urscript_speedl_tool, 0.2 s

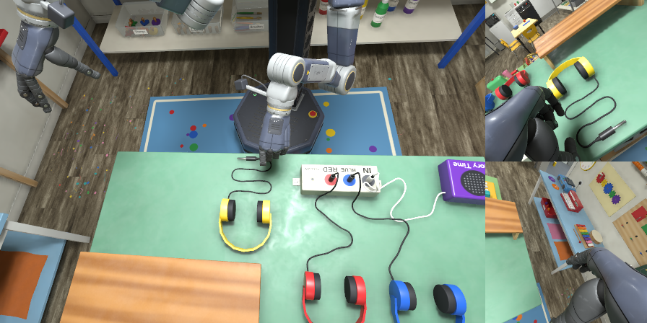R -404 398 351, 0 100 0, -78 0 -63, 96, tips 15 -12 123, 21 106 124, 4 106 125, -13 107 122, -28 104 102. L -10 678 321, -13 99 -2, 15 4 99, 22, tips 17 -21 107, 17 -73 107, 7 -44 74, -10 -40 66, -21 -39 60. Base. Camera 765, -10 91 40, 99 11 0

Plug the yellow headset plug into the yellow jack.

speedl(in_tool([0.000, 0.000, 0.000, 0.00, 0.00, 0.00]), a=5) # right
rq_move(0) # right
set_thumb([0.000, 0.000, 0.000]) # right
set_index([0.000, 0.000, 0.000]) # right
set_middle([0.000, 0.000, 0.000]) # right
set_ring([0.000, 0.000, 0.000]) # right
set_little([0.000, 0.000, 0.000]) # right
speedl(in_tool([0.102, 0.036, 0.106, -0.03, 0.67, -0.17]), a=5) # left
rq_move(196) # left
set_thumb([0.000, 0.000, 0.000]) # left
set_index([0.000, 0.000, 0.000]) # left
set_middle([0.000, 0.000, 0.000]) # left
set_ring([0.000, 0.000, 0.000]) # left
set_little([0.000, 0.000, 0.000]) # left
set_base([0.000, 0.000, 0.00])
